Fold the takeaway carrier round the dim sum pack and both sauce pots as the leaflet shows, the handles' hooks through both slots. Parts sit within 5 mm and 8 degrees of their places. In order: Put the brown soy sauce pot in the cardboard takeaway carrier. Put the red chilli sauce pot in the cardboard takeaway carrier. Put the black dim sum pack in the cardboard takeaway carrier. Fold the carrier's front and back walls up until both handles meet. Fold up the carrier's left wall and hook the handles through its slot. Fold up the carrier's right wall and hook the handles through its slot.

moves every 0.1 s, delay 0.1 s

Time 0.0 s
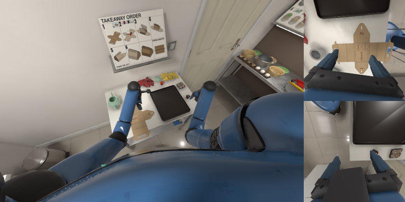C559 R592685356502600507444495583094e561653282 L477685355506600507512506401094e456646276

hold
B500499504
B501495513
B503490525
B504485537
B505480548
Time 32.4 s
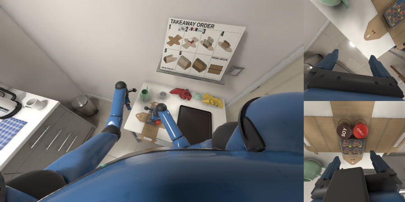C559 R499714336469595509495508400094e551657259 L450698360502600495535495406094e447642283

R495496487508468495500
R495499486507468495500
R495500485507469495500
R496500485507469496500
R496500485507468496500
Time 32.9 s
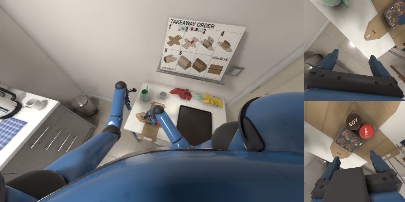C559 R496713328474596506554520418094e553657256 L450698360502600495535495406094e447642283

R495499485507468495500
R494499485507469495500
R495500485507469495500
R495500485507468496500
R495500485507468496500
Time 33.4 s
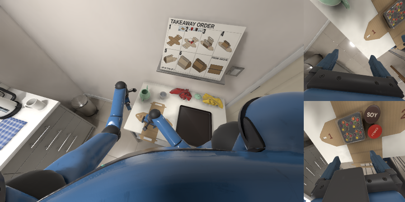C559 R494713320480598505592521468094e555657254 L450698360502600495535495406094e447642283

R495500485507469495500
R495500485507469495500
R495500485505469496500
R495500485504468496500
R495500485503468496500
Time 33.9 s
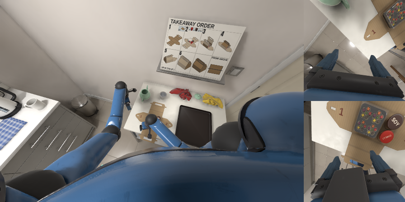C559 R491713312485599506595513530094e557656252 L450698360502600495535495406094e447642283

R495500485502468496500
R495499485502468496500
R495499485502468496500
R495500485502467496500
R495500485503467496500
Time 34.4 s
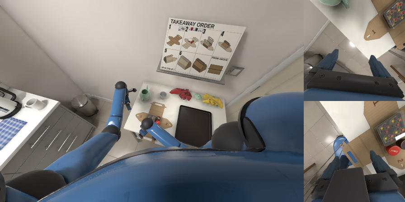C559 R488713303490599503559504581094e558656253 L450698360502600495535495406094e447642283

R495500485503468496500
R495500485502468496500
R495500486502468496500
R495500485502468496500
R496500485502468496500
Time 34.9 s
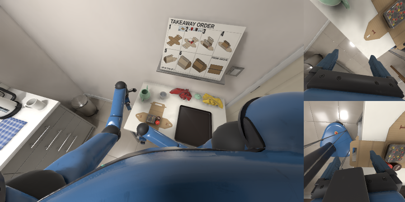C559 R485713295496600504500496600094e558656255 L450698360502600495535495406094e447642283

R496500487502471497500
R497500492501482498500
R499500497
hold
hold
